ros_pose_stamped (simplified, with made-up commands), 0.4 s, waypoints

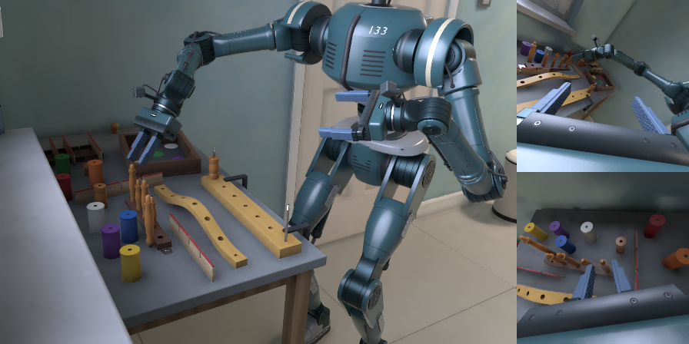R 638 -240 123, 67 5 -74, 7 -100 -1, 31. L 386 130 274, 25 -95 -16, -86 -30 42, 110. Base. Camera 1257 698 586, -68 -61 -41, -68 73 5
right_pose: {position: {x: 0.6384, y: -0.2404, z: 0.1233}, orientation: {x: -0.933, y: -0.031, z: -0.359, w: 0.015}}
right_gripper: {position: 0.0307}
left_pose: {position: {x: 0.3855, y: 0.1301, z: 0.2742}, orientation: {x: 0.691, y: -0.320, z: 0.414, w: 0.499}}
left_gripper: {position: 0.1100}
base: {forward: 0.0000, left: 0.0000, turn_left: 0.000}

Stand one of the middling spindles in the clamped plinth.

right_pose: {position: {x: 0.6644, y: -0.2385, z: 0.0750}, orientation: {x: -0.933, y: -0.032, z: -0.359, w: 0.015}}
left_pose: {position: {x: 0.3856, y: 0.1301, z: 0.2741}, orientation: {x: 0.691, y: -0.320, z: 0.414, w: 0.499}}
